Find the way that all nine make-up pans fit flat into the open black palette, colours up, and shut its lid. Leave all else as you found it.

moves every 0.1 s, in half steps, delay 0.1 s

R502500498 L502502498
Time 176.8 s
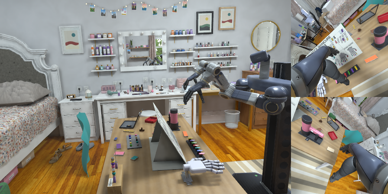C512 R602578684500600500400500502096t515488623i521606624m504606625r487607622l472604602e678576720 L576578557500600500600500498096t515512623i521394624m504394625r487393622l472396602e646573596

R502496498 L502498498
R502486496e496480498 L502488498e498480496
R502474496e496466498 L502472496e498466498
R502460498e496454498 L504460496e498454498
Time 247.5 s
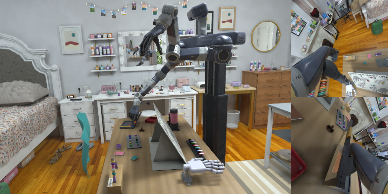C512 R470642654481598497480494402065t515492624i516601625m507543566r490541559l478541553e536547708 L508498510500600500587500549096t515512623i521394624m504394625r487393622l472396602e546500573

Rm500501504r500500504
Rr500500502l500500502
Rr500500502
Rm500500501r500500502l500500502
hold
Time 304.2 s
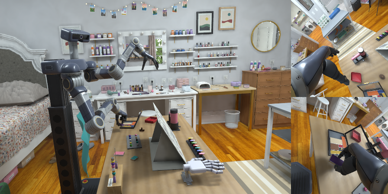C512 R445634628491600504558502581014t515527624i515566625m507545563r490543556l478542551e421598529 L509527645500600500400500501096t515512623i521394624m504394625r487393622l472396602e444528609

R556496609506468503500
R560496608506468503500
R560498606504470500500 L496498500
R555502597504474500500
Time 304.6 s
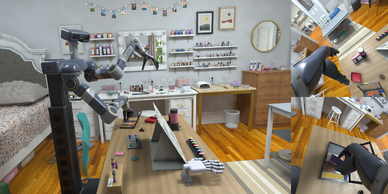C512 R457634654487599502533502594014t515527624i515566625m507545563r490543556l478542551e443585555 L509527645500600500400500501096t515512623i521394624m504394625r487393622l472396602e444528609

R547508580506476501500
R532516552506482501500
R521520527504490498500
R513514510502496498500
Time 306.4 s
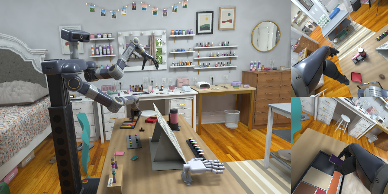C512 R466639670485599502516500599014t515527624i515566625m507545563r490543556l478542551e444579571 L509527645500600500400500501096t515512623i521394624m504394625r487393622l472396602e444528609

R493504493499502488500e504502482
R493506493501502492500e503502488
R496508496t502508498
R496506496
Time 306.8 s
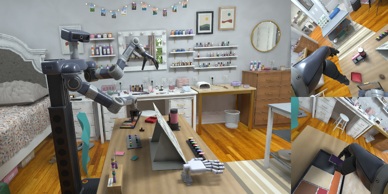C512 R466640669491600502517499598014t515527624i515566625m507545563r490543556l478542551e444580569 L509526645500600500400500501096t515512623i521394624m504394625r487393622l472396602e444528609

R498502496
R498498496
hold
hold
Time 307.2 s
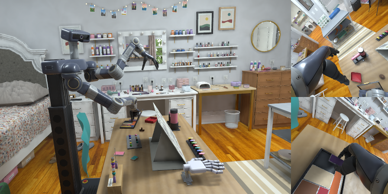C512 R466641669491600502517499598014t516527624i515567625m507545563r490543556l478542551e444580568 L509527645500600500400500501096t515512623i521394624m504394625r487393622l472396602e444528609

hold
Rt500506499i501494499
Rt500502500i500498500
Rt500499500i500501500
Rt500498500i500502500
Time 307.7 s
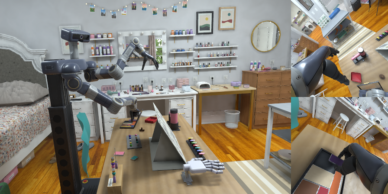C512 R466641668491600502517499598015t516526624i515567626m507545563r490543556l478542551e444580568 L509527645500600500400500501096t515512623i521394624m504394625r487393622l472396602e444528609

Rt500498500
hold
Ri500501500m500499503r500498502l500499502
Rt500499500m500499506r500499504l500499503
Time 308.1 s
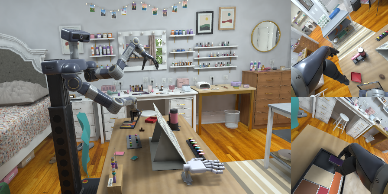C512 R466641668491600502517499598018t515524624i515569626m507545563r490543556l478542551e444580568 L509527645500600500400500501096t515512623i521394624m504394625r487393622l472396602e444528609

Ri500501500r500497505l501498505
Rm499500506r500499506l501499503
Rm499500505r500500504l501498503
Rt500499500m500499504r500501503l501499503
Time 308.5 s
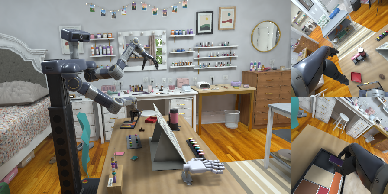C512 R466641668491600502517499598018t515524624i515570626m507544569r490540561l478540556e444580568 L509527645500600500400500501096t515512623i521394624m504394625r487393622l472396602e444528609

Rm500500502r500500502
Rm500500502r500500502l500500502
hold
Rr500500501l500500501
R496488502500500496500
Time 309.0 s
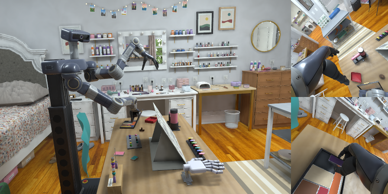C512 R466641668491600502517499598019t515523624i515571626m506543574r490541566l479539559e444580568 L509527645500600500400500501096t515512623i521394624m504394625r487393622l472396602e444528609

R495478505503500490500
R500482514503500488500
R505492523503500488500
R504502519503500490500
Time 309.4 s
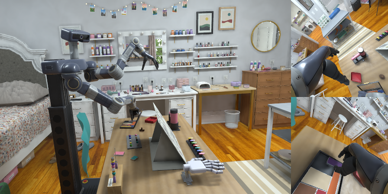C512 R466638672499600504517496598019t515523624i515571626m506543574r490540566l479539559e445579569 L509526645500600500400500501096t515512623i521394624m504394625r487393622l472396602e444528609

R501508508
R498512500500500498500
R498512500
R498512500
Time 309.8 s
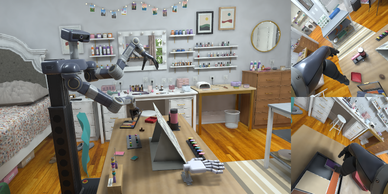C512 R467639673501600505517495598017t515524624i515571626m506543574r490540566l479539559e444579570 L508526645500600500400500501096t515512623i521394624m504394625r487393622l472396602e444528609

R498512500
R500512500t499496502
hold
R496510496t499494502
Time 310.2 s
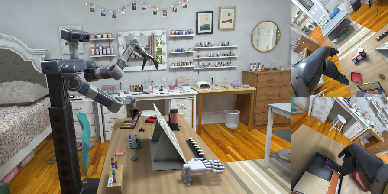C512 R467639674501600505517495598016t516526624i515571626m506543574r490540566l479539559e444579571 L508527645500600500400500501096t515512623i521394624m504394625r487393622l472396602e444528609

R493510495
R491506493t499493501
R491500491t500492501
R488486482t500491501
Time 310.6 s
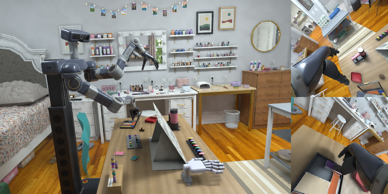C512 R467639674501600505517495598016t514526624i515571626m506543574r490540566l479539559e444579571 L509527645500600500400500501096t515512623i521394624m504394625r487393622l472396602e444528609

R485472476t500492501
R485468476t500496500e511496471
R488474482t501503499
R493486489
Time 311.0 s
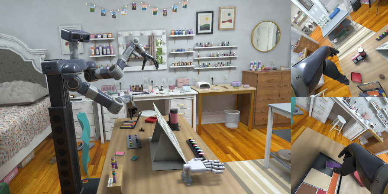C512 R464633669501600505517495598023t515519625i515571626m506543574r490540566l479539559e446579564 L509526645500600500400500501096t515512623i521394624m504394625r487393622l472396602e444528609

R494494497t500504500
Rt500502500
hold
hold
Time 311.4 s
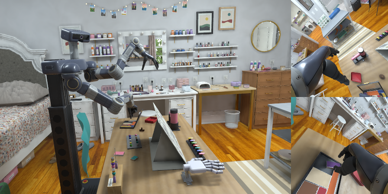C512 R463633669501600505517495598019t515522625i515571626m506543574r490540566l479539559e446579564 L509526645500600500400500501096t515512623i521394624m504394625r487393622l472396602e444528609

R501510492506500499500
R502520486510500497500
R500524486512500497500
R499522492510500499500
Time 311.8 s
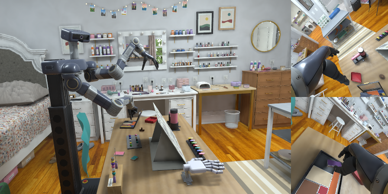C512 R464636667502599510517490598019t515523625i515571626m506543574r490540566l479539559e444582561 L509527645500600500400500501096t515512623i521394624m504394625r487393622l472396602e444528609

R498518498
R500512502
R499506508
R499502512
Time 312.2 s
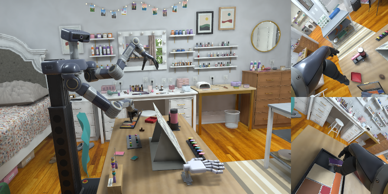C512 R464639667502599513517487598019t515523625i515571626m506543574r490540566l479539559e442585559 L509526645500600500400500501096t515512623i521394624m504394625r487393622l472396602e444528609

R499500512
R499502510
R499500510
R497500510
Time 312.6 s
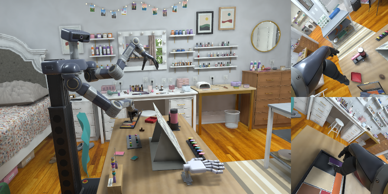C512 R464640670502599513517487598019t515522625i515571626m506543574r490540566l479539559e442584562 L509527645500600500400500501096t515512623i521394624m504394625r487393622l472396602e444528609

R497500506
R498500502
R498502500
R498506498
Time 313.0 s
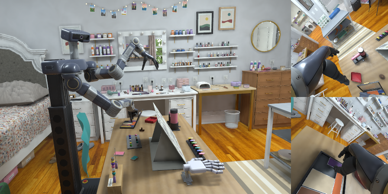C512 R464640671502599513517487598019t515523625i515571626m506543574r490540566l479539559e442584564 L509527645500600500400500501096t515512623i521394624m504394625r487393622l472396602e444528609

R496506498
R496510498
hold
R498512498
R498512498
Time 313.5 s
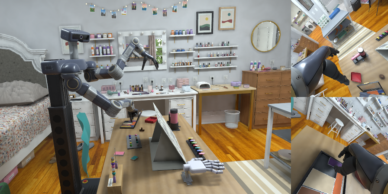C512 R464640671502599513517486598018t515524624i515571626m506543574r490540566l479539559e442584564 L508526645500600500400500501096t515512623i521394624m504394625r487393622l472396602e444528609

hold
R497512494
R495508489
R493498489t500497501
R491486491
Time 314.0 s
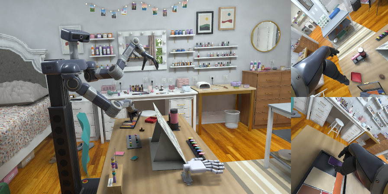C512 R464641670502599513517487598018t515524624i515571626m506543574r490540566l479539559e442585562 L509527645500600500400500501096t515512623i521394624m504394625r487393622l472396602e444528609

R490470499t500498500e509490493
R487462505t500500499
R491468507t500501500
R493482505
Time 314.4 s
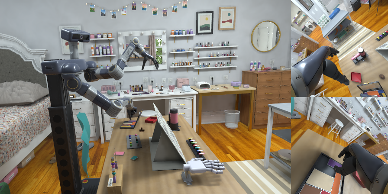C512 R462635670502599513517486598020t515522624i515571626m506543574r490540566l479539559e443583561 L509526645500600500400500501096t515512623i521394624m504394625r487393622l472396602e444528609

R496492504
R498496500
hold
hold
hold
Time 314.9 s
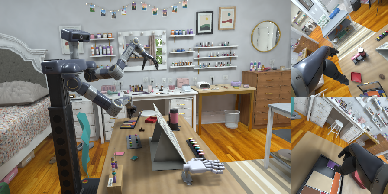C512 R462633671502599513517487598019t515523625i515571626m506543574r490540566l479539559e444583562 L509527645500600500400500501096t515512623i521394624m504394625r487393622l472396602e444528609

R483506508
R468514518
R461522524
R465524526
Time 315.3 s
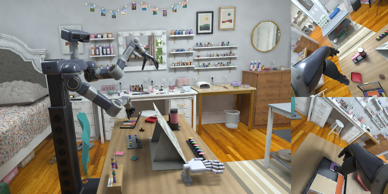C512 R458635673502599513517487598019t515523625i515571626m506543574r490540566l479539559e443584563 L509527645500600500400500501096t515512623i521394624m504394625r487393622l472396602e444528609

R480524520
R493524507
R500518502
R500512500
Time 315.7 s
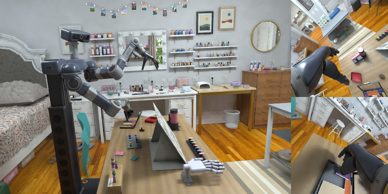C512 R454641677502599513517487598019t515523625i515571626m506543574r490540566l479539559e440585567 L509527645500600500400500501096t515512623i521394624m504394625r487393622l472396602e444528609

R504504498
R506500497
R508498497
R506498499
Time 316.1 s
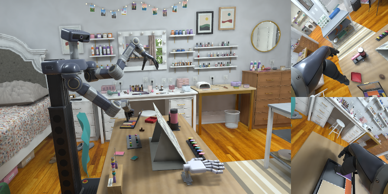C512 R456642676502599513517487598019t515523625i515571626m506543574r490540566l479539559e440585568 L509527645500600500400500501096t515512623i521394624m504394625r487393622l472396602e444528609

R504498498
R504500498
hold
R500498498
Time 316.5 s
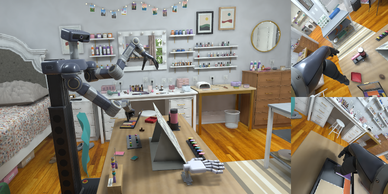C512 R457642676502599513517486598019t517523625i515571626m506543574r490540566l479539559e440585568 L508526645500600500400500501096t515512623i521394624m504394625r487393622l472396602e444528609

R494496499t498500499
R490492499t497500499
R489480493e507494489
R492470485t499500500
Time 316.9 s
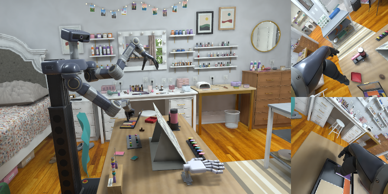C512 R456640676502599513517487598019t514523624i515571626m506543574r490540566l479539559e441585567 L509527645500600500400500501096t515512623i521394624m504394625r487393622l472396602e444528609

R501462476
R505462470
R504476480
R499492494t501500500
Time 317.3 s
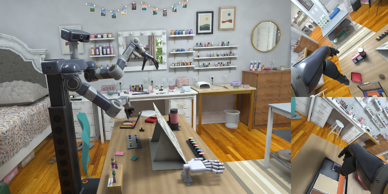C512 R457633671502599514517486598019t514523624i515571626m506543574r490540566l479539559e443584561 L509527645500600500400500501096t515512623i521394624m504394625r487393622l472396602e444528609

R498498500
hold
hold
hold
R497498477t500496500i500504500
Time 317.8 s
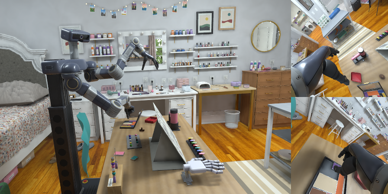C512 R457633671502599513517487598019t515523624i515571626m506543574r490540566l479539559e443584561 L509527645500600500400500501096t515512623i521394624m504394625r487393622l472396602e444528609

R498498449t500490500i500510500
R497500421498498500500e490518426
R496500399e482518409
R496500383496500500500e470520398
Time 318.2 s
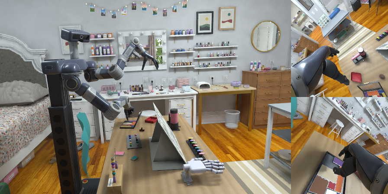C512 R457633661502599513517487598031t515515624i515579626m506543574r490540566l479539559e441587552 L509527645500600500400500501096t515512623i521394624m504394625r487393622l472396602e444528609

R496500375496500502500e458516394
R497500373496498502500e452510396
R497500373494498501500e447502399
R495502373494498501500e445492403
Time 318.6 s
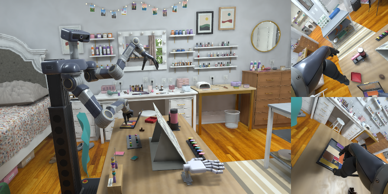C512 R456633631503599511516489598034t515513624i515580626m506543574r490540566l479539559e428591523 L509527645500600500400500501096t515512623i521394624m504394625r487393622l472396602e444528609

R495502373
R497500373496498502500
R497500373494498503500
R497500371494498503500
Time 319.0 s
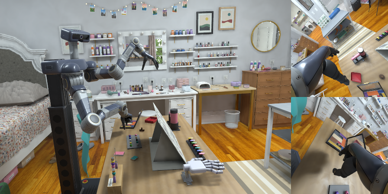C512 R455633603502600509516491598034t515513624i515581626m506543574r490540566l479539559e413587504 L509526645500600500400500501096t515512623i521394624m504394625r487393622l472396602e444528609

R497502371494498501500e436456430
R497502373
R497500373496498502500
R497500371494498501500
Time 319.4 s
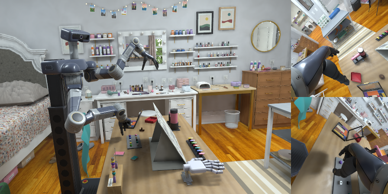C512 R455633579502600506515494599034t515513624i515581626m506543574r490540566l479539559e401580493 L509527645500600500400500501096t515512623i521394624m504394625r487393622l472396602e444528609

R499500371
R499500373496500502500e448466476
R498500375496500502500
R498502383496498502500
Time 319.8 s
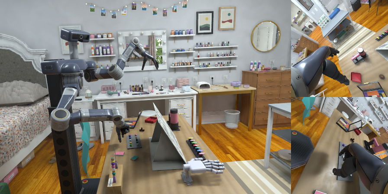C512 R454633551501600503515496599034t515513624i515581626m506543574r490540566l479539559e386573486 L508526645500600500400500501096t515512623i521394624m504394625r487393622l472396602e444528609

R498506397496498502500
R496514427
R497518455496500502500e498494498
R498512480e504494496
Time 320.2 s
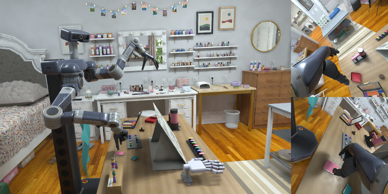C512 R454635528501600502514498599034t515513624i515581626m506543574r490540566l479539559e380571485 L509526645500600500400500501096t515512623i521394624m504394625r487393622l472396602e444528609

R498504496498500500500
hold
hold
hold
hold
